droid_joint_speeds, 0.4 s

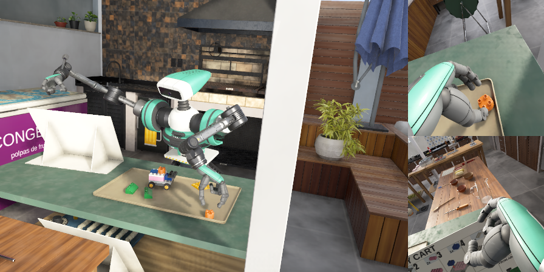R joints -15 108 54 68 136 -67 29, 581 -421 339, 20 80 -57, 97 -25 -1, 22, tips 16 21 106, 17 73 107, 6 44 74, -10 40 66, -22 39 59. L joints -40 138 35 67 89 -89 136, 615 507 59, 24 11 -97, 47 -89 1, 42, tips 15 -18 124, 24 -75 125, 6 -75 125, -10 -40 66, -22 -39 60. Torso joints 150. Base. Camera 1514 990 568, -83 -49 -25, -53 85 7

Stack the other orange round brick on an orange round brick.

[-0.01, 0.01, 0.00, -0.01, 0.01, 0.00, 0.00, 0.76, 0.000, 0.000, 0.000, 0.000, 0.000, 0.000, 0.000, 0.000, 0.000, 0.000, 0.000, 0.000, 0.000, 0.000, 0.000, -0.06, -0.01, 0.09, -0.06, -0.03, -0.05, 0.00, 0.56, 0.000, 0.000, 0.000, 0.000, 0.000, 0.000, 0.000, 0.000, 0.000, 0.000, 0.000, 0.000, 0.000, 0.000, 0.000, -0.001, 0.000, 0.000, 0.000]
